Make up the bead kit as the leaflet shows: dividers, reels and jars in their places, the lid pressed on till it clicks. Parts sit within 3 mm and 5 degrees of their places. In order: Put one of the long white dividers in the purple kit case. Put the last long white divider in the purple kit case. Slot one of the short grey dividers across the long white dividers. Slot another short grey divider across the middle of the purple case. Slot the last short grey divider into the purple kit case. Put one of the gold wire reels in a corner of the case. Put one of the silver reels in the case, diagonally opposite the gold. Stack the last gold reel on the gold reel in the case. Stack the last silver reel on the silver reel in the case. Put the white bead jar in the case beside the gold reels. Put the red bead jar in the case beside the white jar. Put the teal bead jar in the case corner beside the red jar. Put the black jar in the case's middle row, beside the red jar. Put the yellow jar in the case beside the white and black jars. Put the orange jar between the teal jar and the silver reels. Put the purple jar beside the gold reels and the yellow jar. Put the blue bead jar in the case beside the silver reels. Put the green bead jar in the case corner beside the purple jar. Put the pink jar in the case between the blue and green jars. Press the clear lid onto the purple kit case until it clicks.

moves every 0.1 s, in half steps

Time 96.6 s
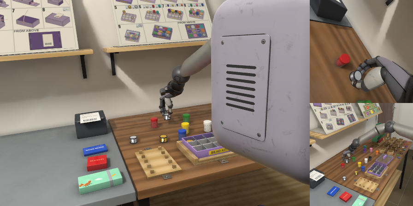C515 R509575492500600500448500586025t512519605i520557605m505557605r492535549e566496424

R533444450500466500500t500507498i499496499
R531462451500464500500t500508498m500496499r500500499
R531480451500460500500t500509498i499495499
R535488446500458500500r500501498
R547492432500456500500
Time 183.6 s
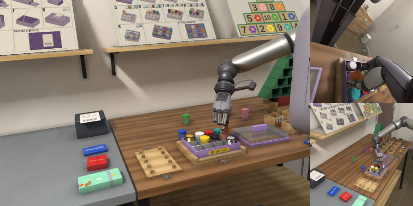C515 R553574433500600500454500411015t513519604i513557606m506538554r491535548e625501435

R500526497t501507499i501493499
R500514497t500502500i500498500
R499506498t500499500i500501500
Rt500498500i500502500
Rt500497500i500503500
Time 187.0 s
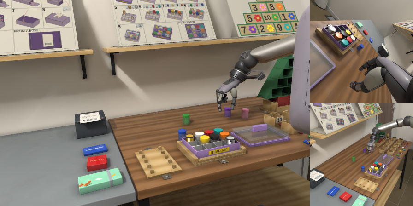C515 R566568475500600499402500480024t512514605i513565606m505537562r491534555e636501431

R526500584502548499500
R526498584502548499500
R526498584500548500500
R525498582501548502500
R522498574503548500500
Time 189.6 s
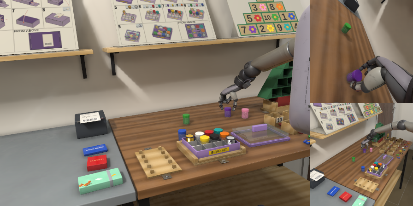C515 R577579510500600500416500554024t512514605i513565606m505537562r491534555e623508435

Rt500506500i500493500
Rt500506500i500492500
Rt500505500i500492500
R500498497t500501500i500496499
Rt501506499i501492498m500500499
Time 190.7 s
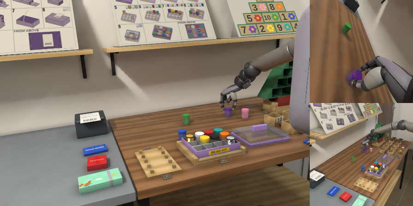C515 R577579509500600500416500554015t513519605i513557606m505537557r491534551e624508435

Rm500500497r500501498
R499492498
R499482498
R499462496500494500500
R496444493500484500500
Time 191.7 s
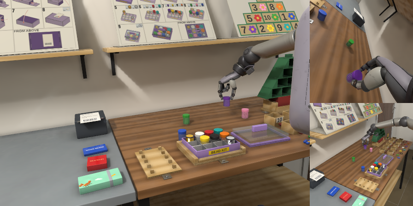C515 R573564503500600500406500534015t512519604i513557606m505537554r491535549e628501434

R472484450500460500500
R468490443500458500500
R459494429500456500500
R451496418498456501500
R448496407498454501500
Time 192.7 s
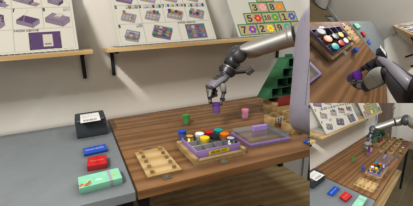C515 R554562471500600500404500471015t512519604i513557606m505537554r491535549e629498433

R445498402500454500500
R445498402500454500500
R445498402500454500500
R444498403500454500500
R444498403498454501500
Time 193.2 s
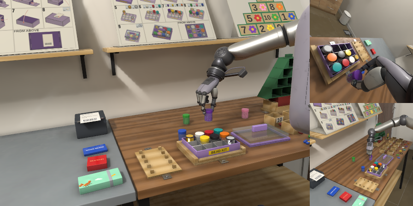C515 R542562451500600500419500441015t512519604i513557606m505537554r491535549e622497435

R448498407498456501500
R453498416500458500500
R461498428500458500500
R468500443500456500500
R471502449498462501500
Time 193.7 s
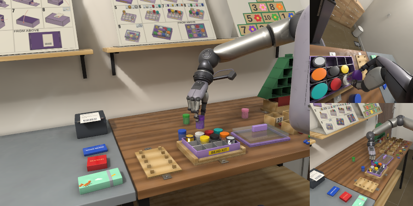C515 R533562434500600500442500419015t512519604i513557606m505537554r491535549e611496436

R469504447500472500500
R471508449500484500500
R477514456500490500500
R486516472
hold
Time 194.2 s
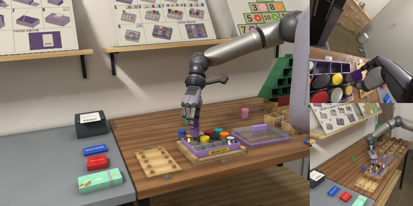C515 R527565425500600500454500411015t512519604i513557606m505537554r491535549e604497436

hold
hold
hold
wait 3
R497506497e498512501
R497516497
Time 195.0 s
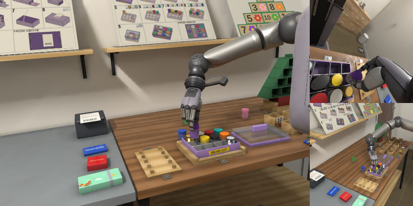C515 R527566425500600500454499411015t512519604i513557606m505537554r491535549e604498436

R499530496
R500538497
R500544497
R500544497
R500536497
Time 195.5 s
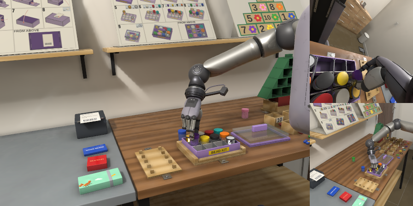C515 R527574425500600499454499411015t512519604i513557606m505537554r491535549e603502436

R499526498t501506499i501493499r500501499
Rt500502500i500498500r500500499
Rt500499500i500501500r500499500
Rt500498500i500502500r500499501
Rt500497500i500503500r500500501
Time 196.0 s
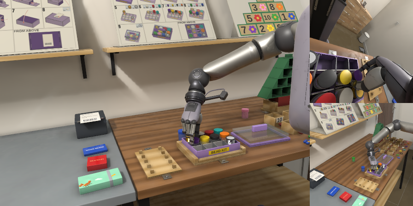C515 R527577425500600500454500411018t512517605i512559606m505537554r491534549e602504436

Rt500496500i500504500
Rt500497500i500505499m500500504r500500503
Rt501500500i500503499m500500505r500499504
Rm500500505r500499504
Rm500500504r500500503
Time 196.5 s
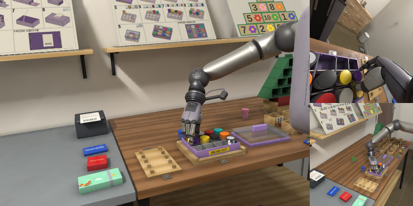C515 R527577425500600500454500411022t513515605i512564605m505537560r491534553e602504436

Ri500499500m500500503
Rr501500502
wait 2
R500484497
R498468501t500498500i500502500
R493454517
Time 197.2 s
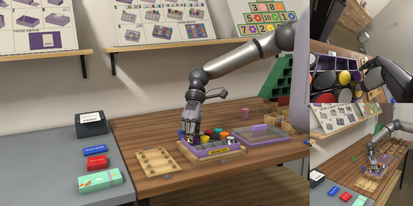C515 R527575425500600500454500411022t513516605i512563605m505537562r492534556e602503436

R488452540
R475462575
R468478603
R465500611
R466518604
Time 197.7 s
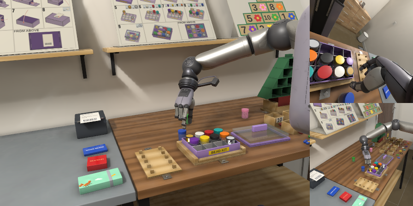C515 R523568440500600499454499411024t513514605i512565605m505537562r492534556e595503435

R476530572
R486532539
R495524512
hold
hold
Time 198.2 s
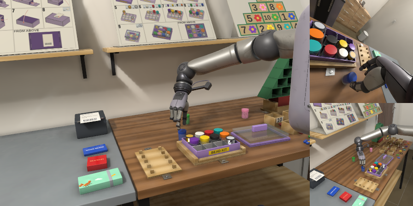C515 R520574450500600499454499411024t513514605i512565605m505537562r492534556e586509433

hold
hold
R500510500
R502522499502500499500
R502532499
R502530499
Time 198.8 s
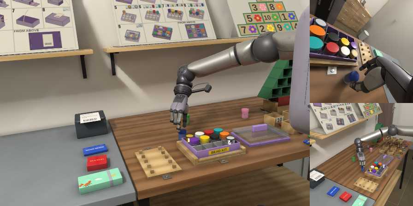C515 R520577450500600500454500411024t513514605i512565605m505537562r492534556e585511433

R502520499
hold
hold
Rt500505500i500496500
Rt500506500i500495500
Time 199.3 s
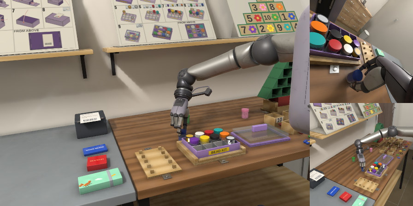C515 R520580451500600500454500411023t513515605i513564605m505537562r492534556e585512432

Ri500495500
Rt500505500i500495500
Rt500505500i500495500
Rt500501500i500498500
Rt500505499i501494499m500500499r500500499
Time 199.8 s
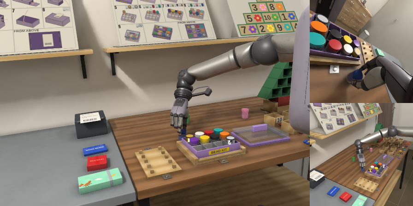C515 R520580450500600500454500411016t513520605i512560606m505537562r492534556e585512432

Rt500507498i501493498m500500497r500500497
Rt500509498i501491498
Rm500500497
Rm500500497r500500498
Rt501508498r500500498
Rm500500497r500500498
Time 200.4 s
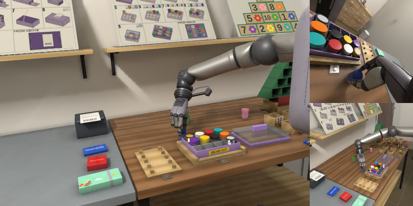C515 R520580451500600500454500411014t513521605i513559605m505537557r492534552e585512432

Rr500500498
hold
R499492498
R499482498m500501499r499501499
R500466497
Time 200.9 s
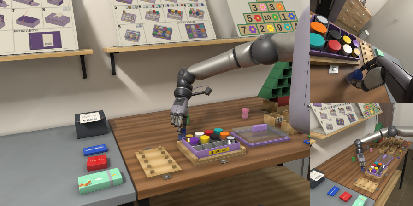C515 R520578451500600500454500411015t513521604i513559605m505537555r492534549e585512432

R503450495e521474508
R515434484e546464516
R533424465
R553426442
R571444424
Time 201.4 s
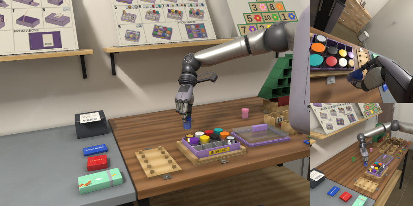C515 R526565445500600501454501411015t513521604i513559605m505538554r491535549e595503435

R584468410
R588486404
R585496406
R579504412
R564510430
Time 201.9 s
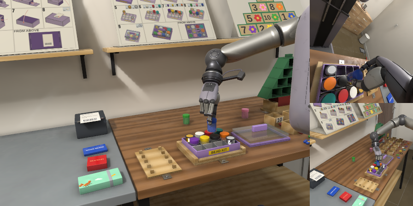C515 R543563426500600501454501411015t513521604i513559605m505538554r491535549e618496435

R543516452
R522516473
hold
hold
hold
hold
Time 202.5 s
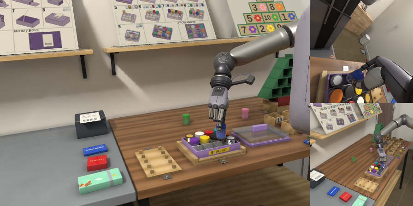C515 R547565422500600500454500411015t513521604i513559605m505538554r491535549e624496434

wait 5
R499500498
hold
hold
R500508500498500501500
R500520500498500504500
R500532500e500526503
R499540498
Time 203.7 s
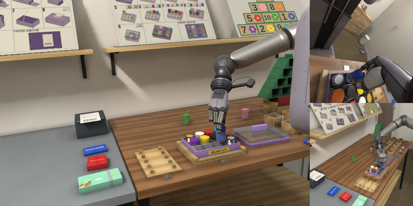C515 R547568422499600499454499411015t513521604i513559605m505538554r491535549e624498435

R499544498500500500500
R499546498
R499538498
R499528498t500506499i501494499r500501499
R499514498t500502500i500498500r500500499
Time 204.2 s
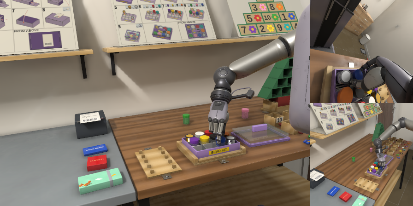C515 R547577422499600499454499411015t513521604i513559605m505538554r491535549e622503435

Rt500499500i500501500r500499500
Rt500498500i500502500r500499501
Rt500497500i500503500
Rt500497500i500503500
hold
Ri500503500
hold
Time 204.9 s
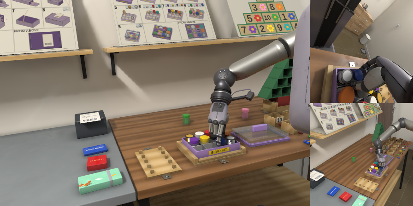C515 R547578422499600499454499411020t513517605i513561605m505538554r491534549e621503435

Ri500503500
Ri500503500
hold
Ri500503500
hold
Ri500499500
R499492498
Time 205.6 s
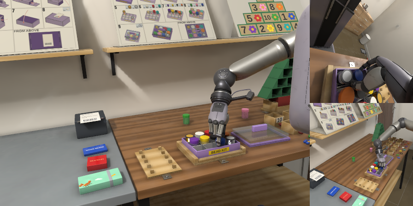C515 R547578422499600499454499411022t513516605i513564605m505538554r491534549e621503435

R499476498
R497460508500504500500t500497500i500501500m500499504r500500503
R493450525500510500500m500499506r500499504
R489454542500518500500m500499506r500499505
R485468550500524500500m500500504
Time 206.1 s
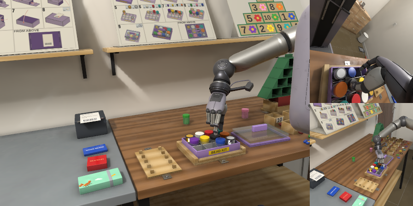C515 R546570427499600499449499414024t512514605i513565605m505537560r491533554e623500435

R484482551500530500500
R484492551500538500500m500500502r500500501
R484496557500542497500m500500501
R480496568502546499500
R477496579502546499500
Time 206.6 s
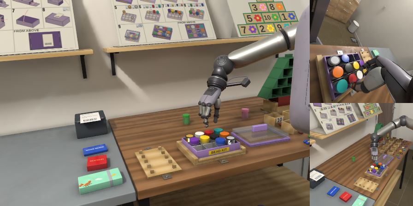C515 R543568439499600499427499432025t512514605i513565605m505537562r491533555e623499435

R473498590500546500500e484508503
R473498596500546500500e476512506
R472500599500546500500e474512504
R472498599502548499500
R471498600502548499500
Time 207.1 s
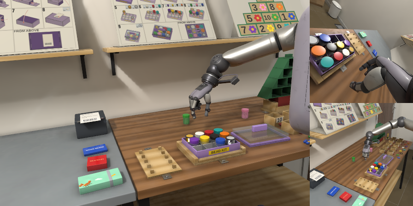C515 R537568460500600499408499461025t513514605i513565605m505537562r491533555e618500436

R471498600502548499500
R472500599503546500500
R473500593503546500500
R475498586503546500500
R478500572502546499500
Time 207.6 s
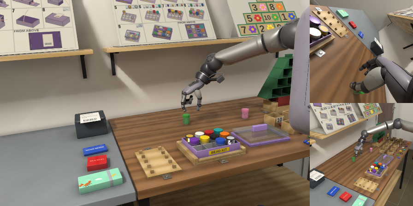C515 R532568480500600499400500494025t513514605i513565605m505537562r491533555e607502437

R482500558503546500500
R484504551503540500500
R484512557503532500500
R485522553500522500500
R488532537500516500500
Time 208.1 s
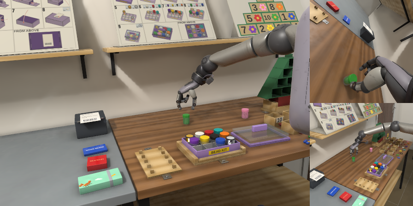C515 R529571493500600499402500518025t513514605i513565605m505537562r491533555e598506436

R493528519500512500500
hold
hold
hold
hold
R500512497
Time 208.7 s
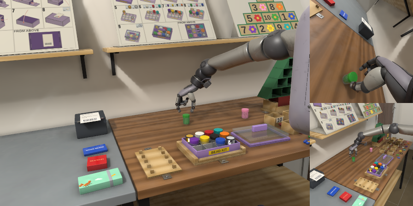C515 R528574494500600500403500522025t513514605i513565605m505537562r491533555e594509435

R500522497
R502530499
R502526499
R500518497
hold
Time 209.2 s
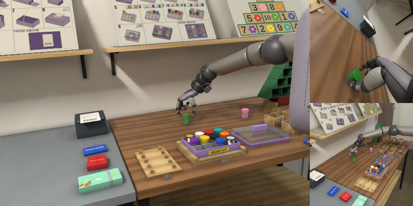C515 R529579495500600499403500522025t513514605i513565605m505537562r491533555e593513435

hold
Rt500504500i500496500
Rt500505500
Rt500505500i500495500
Rt500505500i500496500
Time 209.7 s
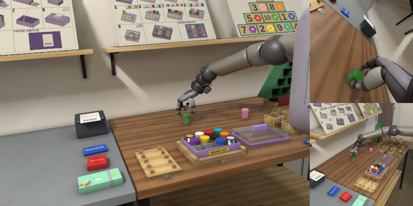C515 R528580495500600500403500522018t513518605i513560605m505537562r491533555e593513434

Rt500504500i500496500
Rt500504500i500496500
Rt500502499i500497499
Rt501506498i501493498m500500498r500501498
Rt501507498m500500497r500500497
Ri501494499
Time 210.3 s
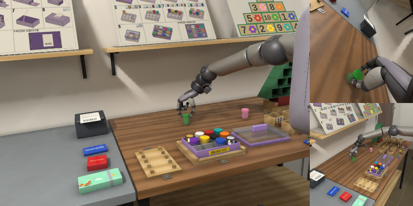C515 R529580495500600500403500522015t513520604i513558605m505537560r491534553e593513434

Rt500507499m500500497r500500498
Rr500500498
Rm500500497r500500498
hold
Rm500500497r500501498
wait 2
R500496497
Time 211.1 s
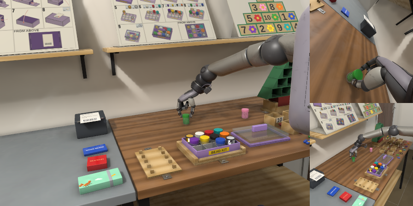C515 R529580495500600500403500522015t513520604i513559605m505537554r491535549e593513434

Rm500501500r500501499
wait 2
R500486497
R499472496502498499500
R501448492503488500500
R498432483500478500500
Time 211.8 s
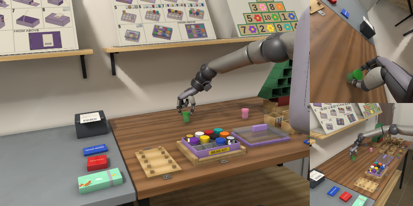C515 R529576494500600500402500521015t513520604i513559605m505538555r491536548e594510435

R501426465500470500500
R501430446500468500500e546454507
R502446439500464500500
R502464439500460500500
R501480435500458500500
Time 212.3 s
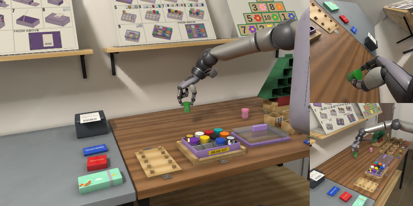C515 R529564485500600501400500497015t513521604i513559605m505538555r491536548e602502436

R500488428500456500500
R501494411500456500500
R504496395499454498500
R503498385499454498500
R502498381499452498500
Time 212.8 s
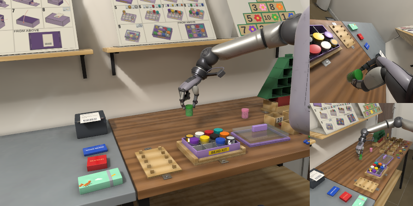C515 R529563467500600501406501465015t513521604i513559605m505538555r491536548e608499436

R503498380498452501500
R503498380498452501500e523494499
R505498381500454500500e516496500
R503498383499452498500
R503500385499454498500
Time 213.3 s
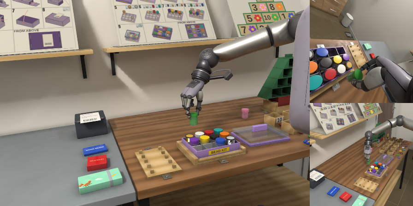C515 R530563442500600501424501435015t513521604i513559605m505538555r491536548e612497436

R503498394499454498500
R501498411500456500500
R502500426500456500500
R500504433500466500500
R501506435499476498500
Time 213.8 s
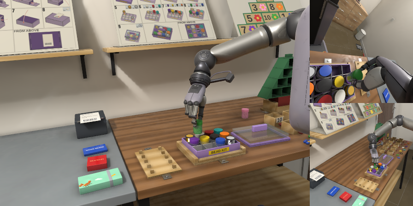C515 R530563424500600501448501415015t513521604i513559605m505538555r491536548e609496436

R501512446499486498500
R501516459499490498500
R499516477
R499508490
hold
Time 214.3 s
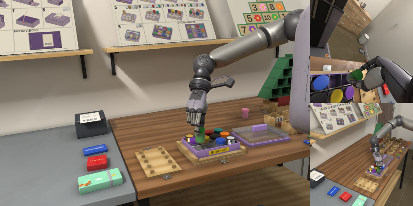C515 R530566416501600500454500411015t513521604i513559605m505538555r491536548e607496436

hold
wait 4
R500500497501500502500
R499500498
hold
hold
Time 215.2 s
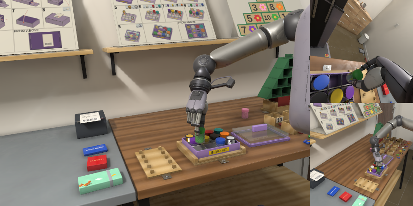C515 R530566416500600501454500411015t513521604i513559605m505538555r491536548e607496436

R499508498497500500500
R499518498496500501500
R499532498
R499540498
R499544498
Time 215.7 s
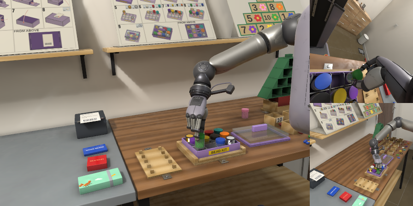C515 R530571416499600498454498411015t513521604i513559605m505538555r491536548e606499436

R499544498e493526501
R499536498e496526501
R499526498t501505499i500495499
R499514498t500502500i500498500
Rt500499500i500501500
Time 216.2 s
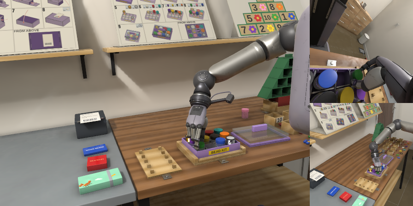C515 R530578416499600498454498411016t513520604i513559605m505538555r491536548e605504437

Rt500498500i501502500
Rt500497500i500503500
Ri500502500
Rt500498500i500502500
Rt500498500i500502500
hold
Rt500498500i500502500
Ri500503500
hold
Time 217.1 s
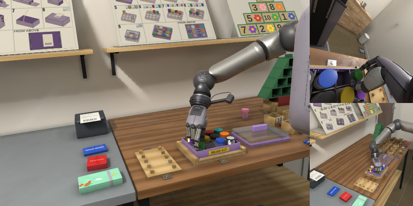C515 R530578417499600499454498411021t513516604i513562605m505538555r491536548e605504437

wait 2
R500484497
R502468499t500497500i500505501
R511452512500506500500i500503500m500500502r500499502
R521450527500510500500t500498500i500501500m500499504r500499504
R531460542500516500500m500500505r500499505
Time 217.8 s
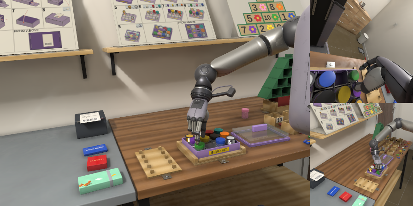C515 R531572418499600499452498412025t513514604i513566605m505537556r491535550e608500437

R535474546500518500500m500500505r500499505
R537486548502526499500m500500504
R538492552502534499500
R547496565502540499500
R560498580500544500500
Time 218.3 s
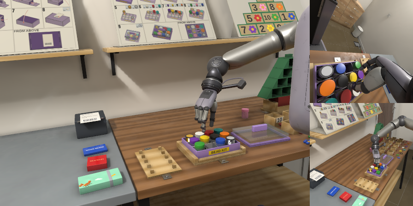C515 R539568429499600499436499424025t513514604i513565605m505537562r491534555e620498435

R570498595500544500500r500500501
R578498604500546500500e572510482
R580498609500544497500e569514479
R580498609500546497500e559516480
R581500610502546499500e548510482
